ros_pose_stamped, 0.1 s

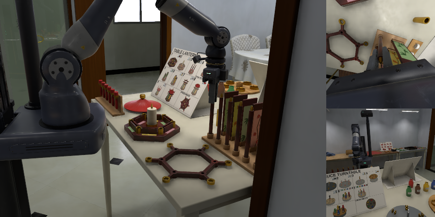R 563 78 166, 0 0 -100, 62 78 0, 13. Base. Camera 216 -892 483, 16 93 -33, 99 -16 1
pose: {position: {x: 0.5634, y: 0.0782, z: 0.1663}, orientation: {x: -0.331, y: -0.944, z: 0.000, w: 0.000}}
gripper: {position: 0.0129}
base: {forward: 0.0000, left: 0.0000, turn_left: 0.000}

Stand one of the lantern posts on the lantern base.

pose: {position: {x: 0.5631, y: 0.0782, z: 0.1715}, orientation: {x: -0.331, y: -0.944, z: -0.001, w: 0.000}}
gripper: {position: 0.0072}
base: {forward: 0.0002, left: -0.0002, turn_left: 0.000}
